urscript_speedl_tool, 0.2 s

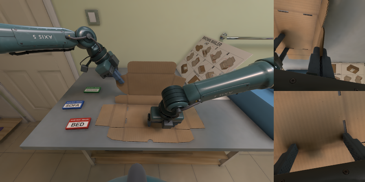R 107 400 282, 1 96 28, 100 0 -2, 94. L -70 256 412, 50 86 12, 4 -16 99, 2. Base. Head 0 38. Camera 417, 0 61 79, 100 0 0

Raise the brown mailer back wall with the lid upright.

speedl(in_tool([0.000, 0.000, 0.000, 0.00, 0.00, 0.00]), a=5) # right
rq_move(35) # right
speedl(in_tool([0.006, 0.080, 0.010, 0.54, -0.01, -0.34]), a=5) # left
rq_move(255) # left
set_base([0.000, 0.000, 0.00])
set_head([0.00, 0.00])
